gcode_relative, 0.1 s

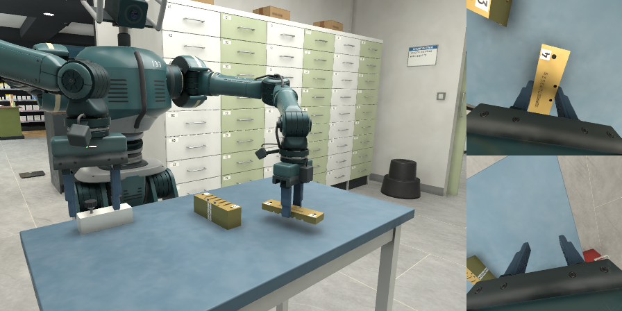R 499 -238 128, 0 0 -100, -16 -99 0, 58. L 560 200 40, 0 0 -100, -20 98 0, 42. Base. Camera 1056 -373 320, -77 61 -19, 62 79 0

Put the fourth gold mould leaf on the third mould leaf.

T2 G91 G1 X-6.3 Y-2.7 Z6.0 A-0.1 B-0.2 C-8.2 S29.8
